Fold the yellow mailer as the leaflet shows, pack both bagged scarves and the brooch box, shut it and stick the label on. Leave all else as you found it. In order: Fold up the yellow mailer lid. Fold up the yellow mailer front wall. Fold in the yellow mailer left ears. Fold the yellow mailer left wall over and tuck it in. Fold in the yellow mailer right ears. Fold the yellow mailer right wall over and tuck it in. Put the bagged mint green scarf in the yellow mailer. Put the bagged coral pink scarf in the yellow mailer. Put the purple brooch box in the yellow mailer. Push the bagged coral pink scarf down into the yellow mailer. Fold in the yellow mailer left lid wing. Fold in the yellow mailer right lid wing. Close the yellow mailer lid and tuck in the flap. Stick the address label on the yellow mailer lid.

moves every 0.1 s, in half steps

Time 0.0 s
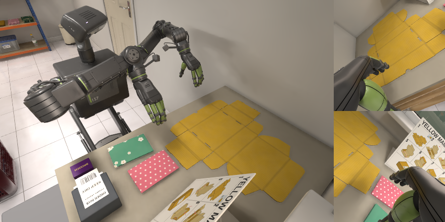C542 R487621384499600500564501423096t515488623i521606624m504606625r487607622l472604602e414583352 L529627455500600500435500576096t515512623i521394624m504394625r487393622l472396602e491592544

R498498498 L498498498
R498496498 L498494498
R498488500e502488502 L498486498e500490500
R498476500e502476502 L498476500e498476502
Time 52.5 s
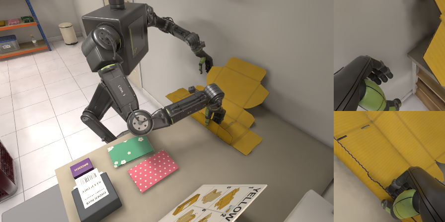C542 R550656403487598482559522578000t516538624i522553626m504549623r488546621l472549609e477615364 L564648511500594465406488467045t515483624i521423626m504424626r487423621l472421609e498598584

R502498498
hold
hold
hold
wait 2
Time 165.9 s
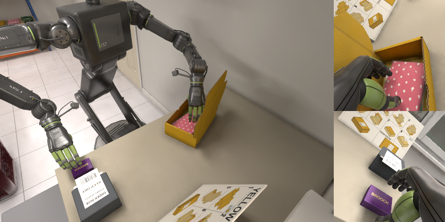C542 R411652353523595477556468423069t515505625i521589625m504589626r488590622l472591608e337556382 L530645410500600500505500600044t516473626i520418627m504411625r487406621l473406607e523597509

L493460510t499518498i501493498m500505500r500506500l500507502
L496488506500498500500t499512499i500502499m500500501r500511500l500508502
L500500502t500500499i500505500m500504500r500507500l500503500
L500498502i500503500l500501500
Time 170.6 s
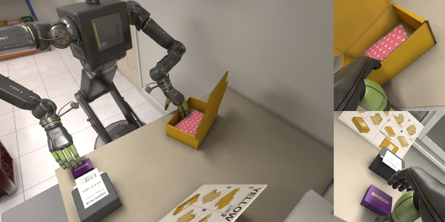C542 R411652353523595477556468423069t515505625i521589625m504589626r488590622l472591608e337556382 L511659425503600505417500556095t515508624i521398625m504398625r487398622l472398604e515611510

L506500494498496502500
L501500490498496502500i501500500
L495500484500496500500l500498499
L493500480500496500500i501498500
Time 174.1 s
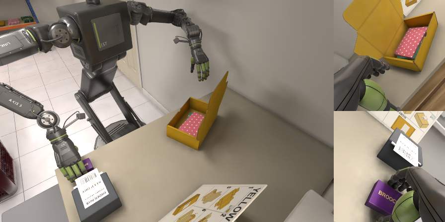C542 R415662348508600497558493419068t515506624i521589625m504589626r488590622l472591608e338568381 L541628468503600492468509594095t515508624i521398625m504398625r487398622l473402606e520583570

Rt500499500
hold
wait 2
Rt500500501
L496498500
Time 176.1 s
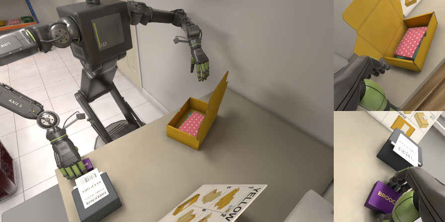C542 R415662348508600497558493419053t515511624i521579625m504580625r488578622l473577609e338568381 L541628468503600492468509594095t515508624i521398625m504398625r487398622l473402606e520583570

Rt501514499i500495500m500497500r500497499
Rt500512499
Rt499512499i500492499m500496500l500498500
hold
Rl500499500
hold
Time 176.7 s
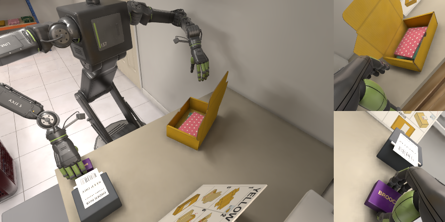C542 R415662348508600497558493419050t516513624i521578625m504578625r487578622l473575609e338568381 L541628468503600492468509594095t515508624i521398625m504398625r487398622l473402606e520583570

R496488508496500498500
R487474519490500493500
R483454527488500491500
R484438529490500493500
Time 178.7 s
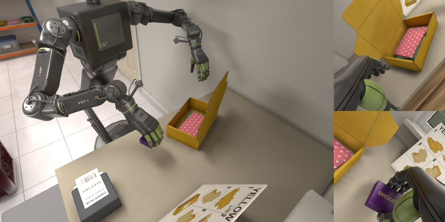C542 R487635366507600501587495451050t514513624i521578625m504578625r487578622l473575609e386607376 L541628468503600492468509594095t515508624i521398625m504398625r487398622l473402606e520583570

R592484537502484500500
R585488549502486500500
R579490560500490498500
R572492570498492498500t500512499m500497499r501498500e573498524
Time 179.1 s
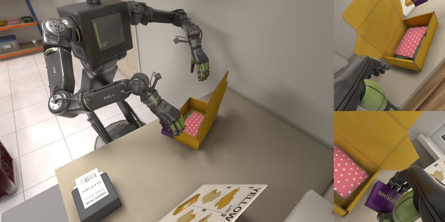C542 R506633377506600503591496460050t514513624i521578625m504578625r487578622l473575609e406607380 L541628468503600492468509594095t515508624i521398625m504398625r487398622l473402606e520583570

R564496578498492498500e565498526
R560498581498492496500
R556504575500494496500
R551510563500496496500
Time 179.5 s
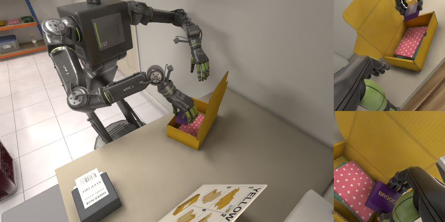C542 R520633394508600503593494465050t514513624i521578625m504578625r488578622l473575609e419607387 L541628468503600492468509594095t515508624i521398625m504398625r487398622l473402606e520583570

R546522547498496498500
R541536528500496498500
R527532515500496498500
R510516505
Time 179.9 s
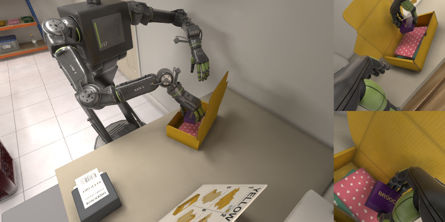C542 R528640400508600502594493468050t514513624i521578625m504578625r488578622l473575609e427609393 L541628468503600492468509594095t515508624i521398625m504398625r487398622l473402606e520583570

Rt501513499r500497500
hold
hold
hold
hold
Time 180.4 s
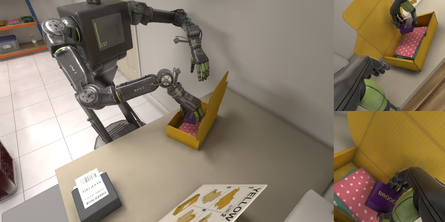C542 R528640400509600502594493468050t515513624i521578625m504578625r488578622l473575609e427609393 L541628468503600492468509594095t515508624i521398625m504398625r487398622l473402606e520583570

hold
R496498498
hold
hold
hold
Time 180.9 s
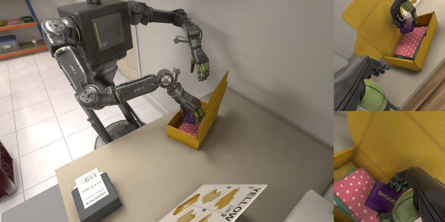C542 R528640399509600502594493468050t515513624i521578625m504578625r488578622l473575609e427609393 L541628468503600492468509594095t515508624i521398625m504398625r487398622l473402606e520583570

R498524500 Lt500488500i500511500m500512500r500512500l500511504
R498550498 Ll500512504
R498558498 Lt500490500i500510500m500512500r500512500l500513502
R498548498500500500500 Lt500491499i500509499m500512500r500512500l499501499
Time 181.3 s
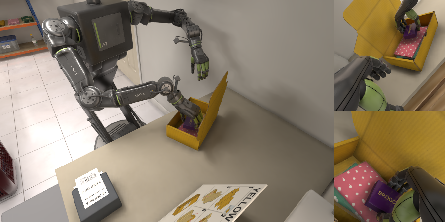C542 R528650399508600502594493467050t515513624i521578625m504578625r488578622l473575609e426612395 L541628468503600492468509594070t515496625i521410626m504411625r487411622l473418611e520583570

R498540500 Lt500489500i500510500m500511500r500510500
R498528500 Lt500496500i500509500m500505500r500505500l500501499
R496514500 Lt500496500i500505500m500503500r500503500l500503500
Li500501500
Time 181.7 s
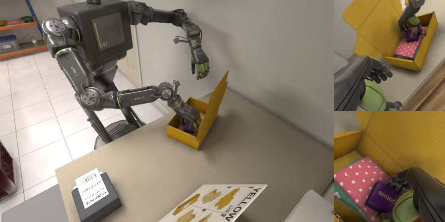C542 R528655399509600502594493468050t515513624i521578625m504578625r488578622l473575609e425614396 L541628468503600492468509594053t515488625i521420626m504420625r487419622l473418609e520583570

Lt500490499i500503499m500504499
Lt500498500i500502500m500501500
Li501500500m500499500
Li500499500
L496498498t500502500i500499500m500499500
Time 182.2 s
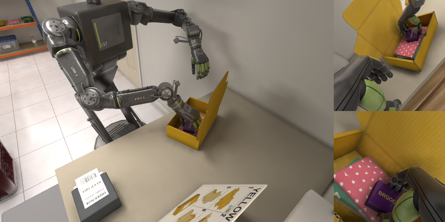C542 R528655399509600502594493468050t515513624i521578625m504578625r488578622l473575609e425614396 L541628468503600492468509594049t515485624i521421625m504421625r487420622l472418609e520583570

L496496498
L496496498
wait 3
R498498500
hold
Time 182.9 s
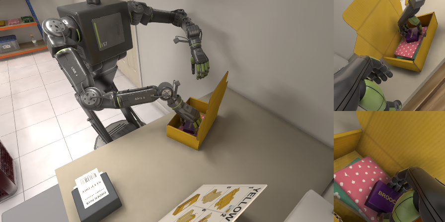C542 R528655399508600502594493468050t515513624i521578625m504578625r488578622l473575609e425614397 L541628468503600492468509594050t515486624i521421625m504420625r487420622l472418609e520583570

hold
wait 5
Rt500509499i500496499m500498499r500498500 L523502485496496508500
R498500500t500503500i500499500m500499500r500499500 L548508471489492515500
Rt500499500i500501500m500501500r500501500l500501500 L566512462485490521500
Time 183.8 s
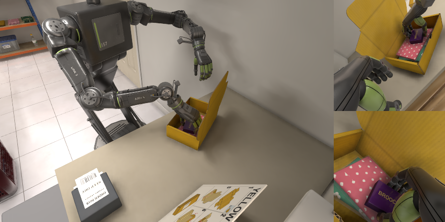C542 R528655399508600502594493467051t515512624i521578625m504578625r488578622l473575609e425614397 L546629465497599488465510593050t515486624i521421625m504420625r487420622l472418609e521585567

Rt500497500i500503500m500504500r500504500l500504500 L574514458485490523500
R498504500502500504500t500495500i500506500m500506500r500507500l500507500 L577512454485490523500
R498510500502500506500t500492500i500509500m500508500r500510500l500514500 L577512454485488523500
R496516500504500508500t500492500i500507500r500507499 L578514456485488523500
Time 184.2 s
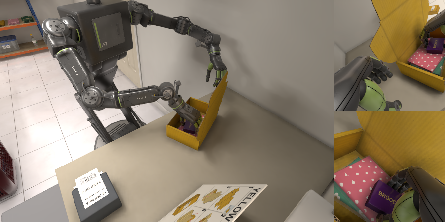C542 R529656399506600503594495468060t515509624i521584625m504584625r488585622l473584610e427614397 L562632454480595476455513589050t515486624i521421625m504420625r487420622l472418609e525591553

R494520500503502510500t500492500 L576514458485488521500
L566514462487490519500
R492518500t501494500 L554510469489492515500
L529504482494494508500
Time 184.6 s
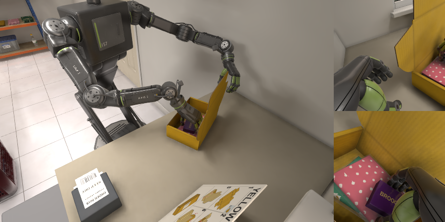C542 R529656399503600504594499467069t514503624i521588625m504587624r488589621l473589609e429612398 L576635446467588465448514584050t515486624i521421625m504420625r487420622l472418609e526596535

Rm500502501 L508500494
Rt501499500m499502502
hold
R492516500502500502500t501501500i500499500m500501501
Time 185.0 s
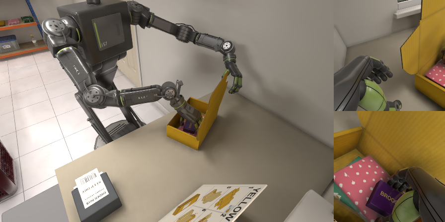C542 R529656399503600504594499467069t515503624i521588625m504587625r488589621l473589609e429613398 L578635445467587464446515583050t515486624i521421625m504420625r487420622l472418609e526596534

Rt501507500i500496500m500499500
R492522500t501508500
R492530500m500499501
R492532500t501507500i500499500
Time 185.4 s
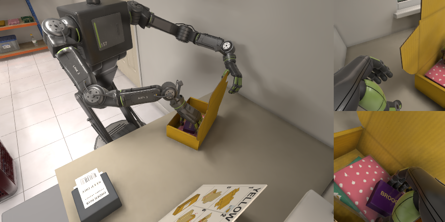C542 R529656399503600504594499467068t514503624i521586625m504587624r488589621l473589609e429612398 L577635445467587464446515583050t515486624i521421625m504420625r487420622l472418609e526596534

R490534499t501506500m500500501
Rt501505501i500500501
hold
Rt501504501i500501500
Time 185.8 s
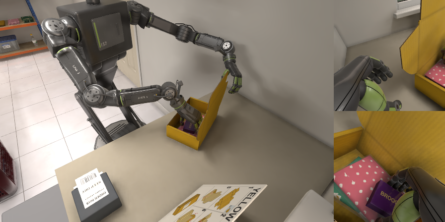C542 R529656399503600504594498467068t514503624i521586626m504587624r488589621l473589609e429612398 L577635445467587464446515583050t515486624i521421625m504420625r487420622l472418609e526596533

Rm500501501 L489502487
R490534499 L472508466498502504500
L460510460e496508494
L462508468496500502500e498508506
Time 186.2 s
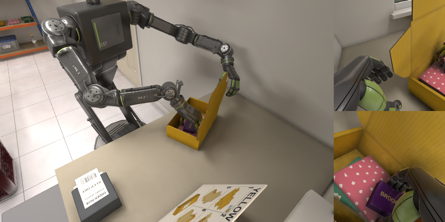C542 R529656399503600504594499467068t514502624i521585625m504586624r488589621l473589609e429612398 L572637440466586463447515584050t515486624i521421625m504420625r487420622l472418609e526597532

Rt501504500 L460508490494498498500
L451508509492496492500
L447504515493494486500
L448502507495492484500
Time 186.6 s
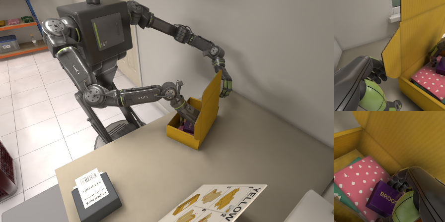C542 R529656399503600504594499467069t514502624i521585625m504586624r488589621l473589609e429612398 L564638440473586458445522581052t515486624i520418625m504420625r487420622l472418609e524600543

L454498496497492482500
L458494492497492482500i501504500
L468492492497494488500
L484494495498496494500
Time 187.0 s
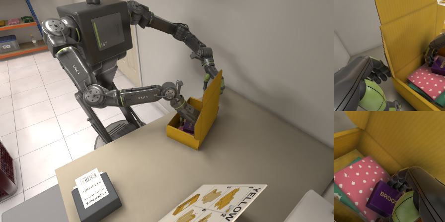C542 R529656399503600504594499467069t514502624i521585625m504586624r488589621l473589609e429612398 L556638440486588454443531576051t515486624i520419625m504420625r487420622l472418609e522599551

Li502504500
hold
hold
hold
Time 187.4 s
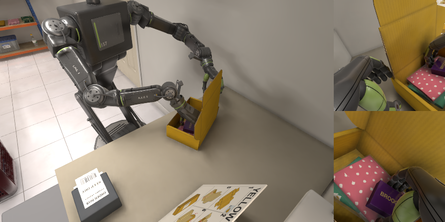C542 R529656399503600504594499467069t514502624i521586625m504586624r488589621l473589609e429612398 L556638440488588454443532576050t515486624i521421626m504420625r487420622l472418609e522599551

hold
L491496489500498492500
L483492483499496484500
L477490479499494480500
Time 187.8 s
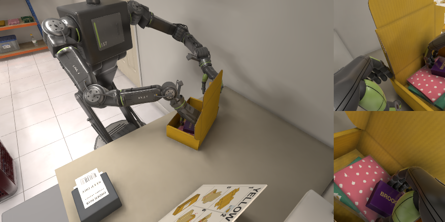C542 R529656399503600504594499467069t514502624i521586625m504587624r488589621l473589609e429612398 L554637438493588453443535574049t515486624i521422625m504420625r487420622l472418609e521601551

L477490477499492480500
L484490471497492480500i501499500
L490490465497492480500
L494492462499490480500i501497500
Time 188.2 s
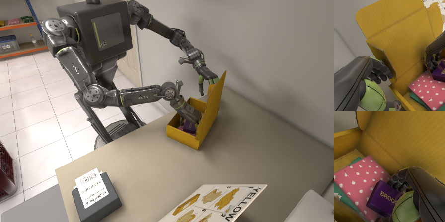C542 R529656399503600504594499467069t514503624i521586625m504587624r488589621l473589609e429612398 L551635433510587452445545570049t515486624i521424625m504420625r487420622l472418609e518609548

L498494456497490480500
L509500448495490484500i500496500e485534449
L519504443493490488500i500495500
L529510445494490492500i500495500
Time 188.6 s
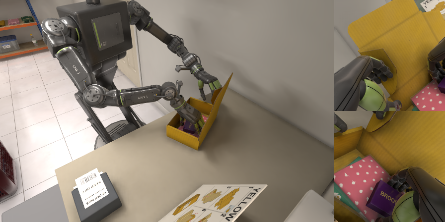C542 R529656399503600504594499467069t514503624i521586625m504587624r488589621l473589609e429612398 L553635423523583450446554564049t515486624i521422625m504422625r487420622l472418609e514616537

L526514455496492496500
L502508492502502502500i499500500
L476500531508516504500i500501500
L461494556512526507500i500502500
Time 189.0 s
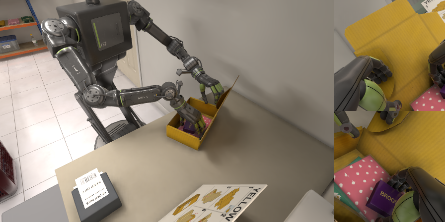C542 R529656399503600504594499467069t514503624i521586625m504587624r488589621l473589609e429612398 L553636421522584450447554566051t515486624i521420625m504421625r487421622l472418609e514616536

L455490562516530509500m500498500
L459492550518530507500m500499500
L468494536520530505500
L475494527522528503500
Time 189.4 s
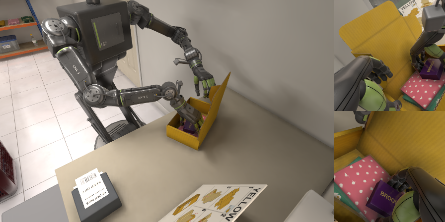C542 R529656399503600504594499467069t514503624i521586625m504587624r488589621l473589609e429612398 L544635433508590457462543582050t515486624i521421625m504420625r487421622l472418609e521602548

L479494523522528501500m500501500
L479494523522528501500
L479494521522526501500
L479494517520524501500
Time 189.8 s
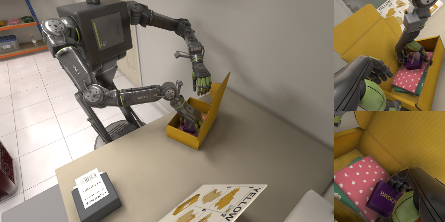C542 R529656399503600504594499467069t514503624i521586625m504587624r488589621l473589609e429612398 L539634439500596471479528594050t515486624i521421625m504421625r487421622l472418609e526591550

L483494513516520501500
L492496508508512502500
hold
L500500498
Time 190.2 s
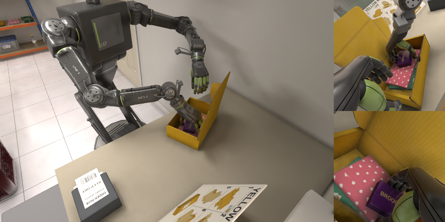C542 R529656399503600504594499467069t514503624i521586625m504587624r488589621l473589609e429612398 L536633441497598478488521597050t515486624i521421625m504421625r487421622l472418609e526589550

hold
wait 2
L502500496
L502502496
L502502496
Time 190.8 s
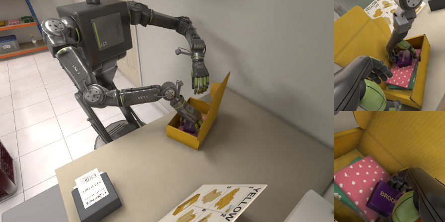C542 R529656399503600504594499467069t514503624i521586625m504587624r488589621l473589609e429612398 L537633441497598478488521597050t515486624i521421625m504421625r487421622l472418609e526589549

hold
hold
R490500499500500504500t501503501 Lt500495500i500504500m500504500r500505500l500505500
R490466501498500504500t501502501i500502500m500501501 Lt500488500i500512500m500512500r500512500l500512500
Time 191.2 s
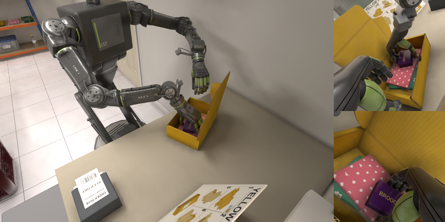C542 R528655399501600504594500467067t515505624i521587625m504588625r488589621l473589609e429612398 L537634441497598478488521597045t515483624i521423625m504423625r487423622l472421609e526589549

R494428502496500502500t500499500i500503500m500501500r500502500l499503499 Lt500488500l500511500
R490406497t500498500i500504500m500503500l499504499 L494494502500500498500t501492499i500503500m500501500r500505500l500504500
R475414481502494496500t500498500r500502500 Lt500498500i500503500m500503500r500502500l500502500
R460436460506490494500 L496498498502502500500t500494498i500504499m500503499
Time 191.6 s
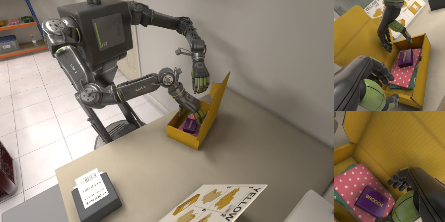C542 R525638396502600503595499470072t515503624i521591625m504591625r488591621l472592608e428608393 L537633441497598478489521597028t515474624i521432625m504431625r487432622l472429609e526589550

R447460437512486493500e445488451 L495506480510506501500t501484495i499510497m500507498e510494466
R440480425519484491500 L494512462518512499500t500497500i500501500m500501500
R437490414521484489500 L495518450524516499500t501494499i500503500m500501500
R441490413521486487500 L493520446526516501500t499506502i500497501m500499501
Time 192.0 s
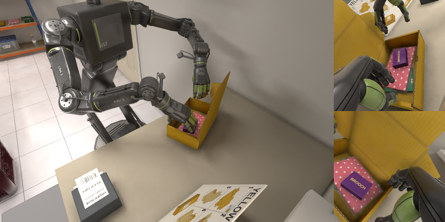C542 R513634380508598517598495480073t515503624i521591625m504591625r488591621l472593608e414607383 L536637432495600493498507600014t516465622i521437624m504434624r487432622l472430609e529588538

R463494410523494485500 L493516452524516499500t499507502i500497501m500499501
R491500409527506485500 L494514462520514499500
R520508419527516489500 L495506480t500505501
R542510432523522491500 L498500496502502500500
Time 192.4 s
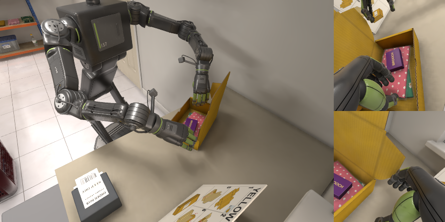C542 R514635361520592534596490473073t515503624i521591625m504591625r488591621l472593608e412605381 L535640426495600505506495600024t515473624i521434625m504433625r487432622l472430609e529587522

R545510446518522493500
R538508458514520495500
R521504479508512496500 L498498502
hold
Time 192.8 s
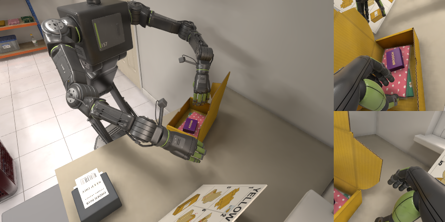C542 R521636353527587540592490461073t515503624i521591625m504591625r488591621l472593608e422600384 L536640426495600505506495600025t515473624i521434625m504433625r487432622l472430609e529587522

R498498500498502500500
hold
hold
hold
R500496506 L498498504
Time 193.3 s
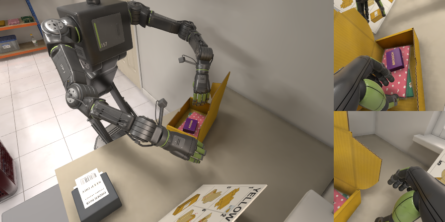C542 R521636353527588539591490461073t515503624i521591625m504591625r488591621l472593608e422600384 L536640426495600505506495600025t515473624i521434625m504433625r487432622l472430609e529587522

L496496506
hold
R498498504
hold
hold
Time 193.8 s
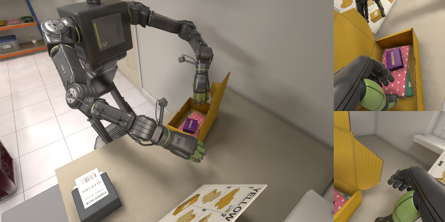C542 R521636354527588539591490461073t515503624i521591625m504591625r488591621l472593608e422600384 L535639427495600505506495600025t515473624i521434625m504433625r487432622l472430609e529587523

R507502520502500498500t500509500i500490500m500490500r500490500l500492501 L496530498
R516506539t500504500i500497500m500499500r500494500l500494501 L496562496
R520508545504498498500t501515500i500492501m500496500r500495500l500495501 L496572498
R518504539t500504500i500495500m500495500r500496500l500496500 L496562498
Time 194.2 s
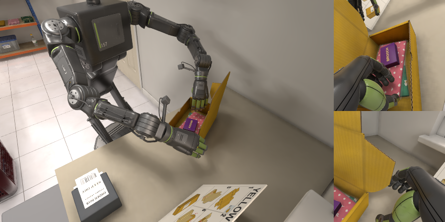C542 R524638360528587541591489461061t515510625i521585625m504587625r488584621l472586609e423603386 L535650426495600505506495600025t515473624i521433625m504433625r487432622l472430609e527592521

R509502525502500498500t500503500i500495500m500495500 L496552500
R501500510t499500500i500497500m500495500l500497500 L498540500e493512490
Rt500509499i500496500m500499500 L498526504e496506492
Rt501520497i500490499m500496499 Li500497501m500496502
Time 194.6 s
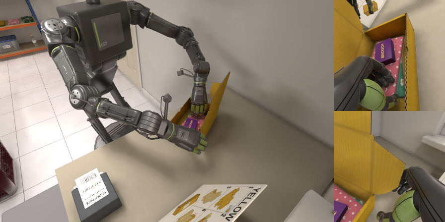C542 R525638363529586542591489461049t515515625i521579626m504581625r488581621l472582609e423604387 L535656424495600503506497600022t515473624i521436624m504437624r487432622l472430609e526595520

Rt500503500i500498500m500498500 Lm500494502
Rt500492501i500503500m500499500 L499524510506500500500i500495502m500493503
Ri500506500 Li500494502m500492503
Lm500491503
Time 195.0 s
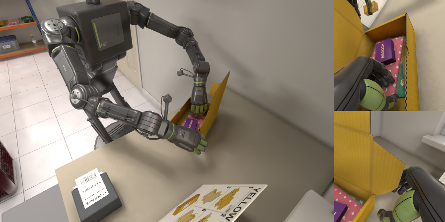C542 R525638363528586542591489461047t515516625i521578625m504579625r488580621l472582609e423604387 L535656424495600503506497600022t515473624i521437624m504437623r487432622l472430609e526595520

Li500493502m500491503
Li500493502m500491504
R502500498 Li500492502m500490504
Li500492503
Li500491503m500489505
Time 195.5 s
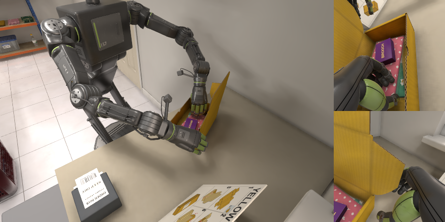C542 R526638363528586542591489461050t515514625i521579625m504579625r488580621l472582609e424603387 L535656425495600503506498600023t515473624i521436624m504436624r487432622l472430609e526595520

hold
Li500490502m500489504
R490500503498498498500 Li500490502
R475502513496494494500 Lm499489504
